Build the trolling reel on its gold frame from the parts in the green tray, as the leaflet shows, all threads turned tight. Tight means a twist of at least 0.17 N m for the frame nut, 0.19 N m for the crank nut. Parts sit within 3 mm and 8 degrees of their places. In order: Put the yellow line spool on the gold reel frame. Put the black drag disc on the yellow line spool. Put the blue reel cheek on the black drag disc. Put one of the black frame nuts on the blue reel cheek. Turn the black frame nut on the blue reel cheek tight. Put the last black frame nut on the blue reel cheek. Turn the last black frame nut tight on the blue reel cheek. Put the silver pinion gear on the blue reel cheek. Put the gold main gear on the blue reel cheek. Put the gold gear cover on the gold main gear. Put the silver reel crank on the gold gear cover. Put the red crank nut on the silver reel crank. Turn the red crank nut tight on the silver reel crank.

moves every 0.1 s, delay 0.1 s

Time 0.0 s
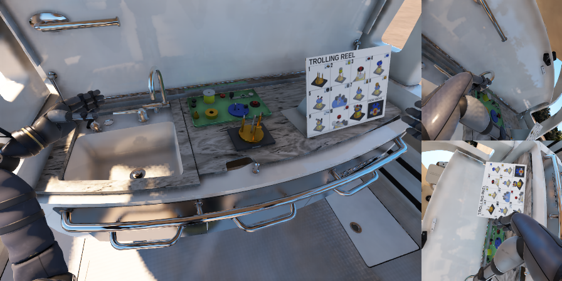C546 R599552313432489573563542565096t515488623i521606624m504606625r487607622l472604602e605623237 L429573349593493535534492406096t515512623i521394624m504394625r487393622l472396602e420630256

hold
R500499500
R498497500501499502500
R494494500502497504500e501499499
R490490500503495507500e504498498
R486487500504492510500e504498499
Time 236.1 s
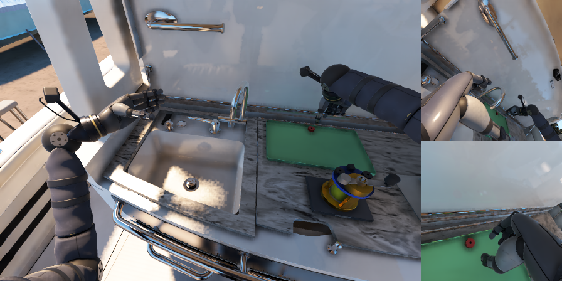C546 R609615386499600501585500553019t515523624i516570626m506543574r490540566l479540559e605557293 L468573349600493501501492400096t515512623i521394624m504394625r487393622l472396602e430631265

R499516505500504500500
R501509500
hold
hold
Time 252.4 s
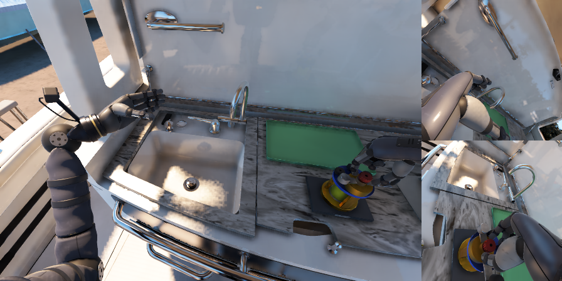C546 R599599310501600500414500551016t514525625i515569625m507543574r490541565l478539560e642551225 L468573349600493501501492400096t515512623i521394624m504394625r487393622l472396602e430631265

R499500500500453500500t500506500i500495500e496483538
R499500500500464500500
R500500500500477500500t500506500i500495500
R500500500500490500500t500500499i500495500
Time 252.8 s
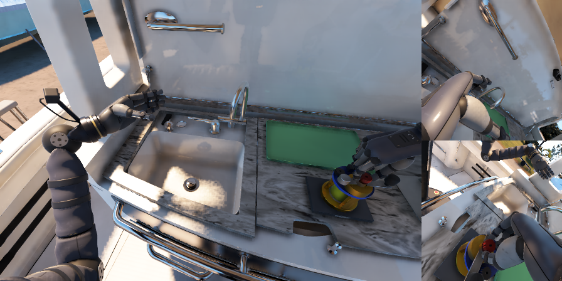C546 R599600310500600501400500498011t515528625i515565626m507543574r490541566l478539560e641546238 L468574349600493501501492400096t515512623i521394624m504394625r487393622l472396602e430631265

Rt500504499i500498500
R500500499500500500500t501510497i501493498m500500499r500500498l501500499
Rt501516496i502488496m500500497r500500497l501500497
Rt501517495i502486495
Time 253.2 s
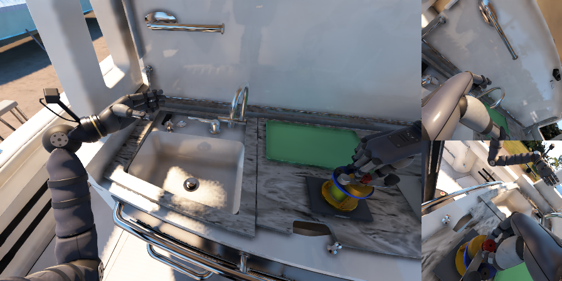C546 R599600310500600501400500496010t515529624i515564626m507543573r490541565l479539559e641546239 L468574349600493501501492400096t515512623i521394624m504394625r487393622l472396602e430631265

R499500500500504500500m500500497r500500497l501500497
R499499500500513500500m500500497r500500497l501501497
R500499500500525500500m500500497
R500500500500539500500t502516496m500500497r500500497l500500498
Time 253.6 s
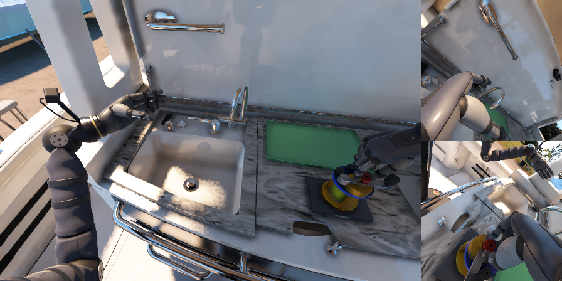C546 R599600310500600500401500516009t514529624i515563625m507543569r490540561l479540555e642548233 L468574349600493501500492400096t515512623i521394624m504394625r487393622l472396602e430631265

R500500500500546500500m500500497l500500498
R500499500501546500500
R500500500501546500500t503516496m500500497r500501497l500501498
R500500500500545501500
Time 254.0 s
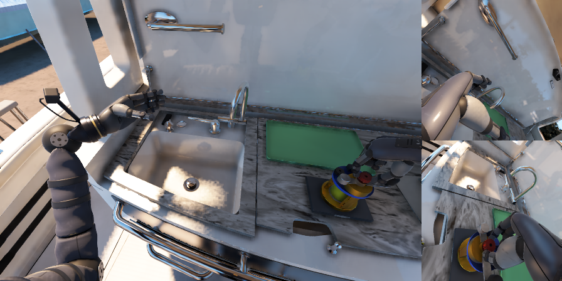C546 R599600310501600500429500570009t514530625i515564625m507544566r490540559l479540553e643553222 L468574349600493501500492400096t515512623i521394624m504394625r487393622l472396602e430631265

R500500500500544501500
R500500500500543500500m500501498r499501499l500501499
R500500500500543500500
R500500500500544500500
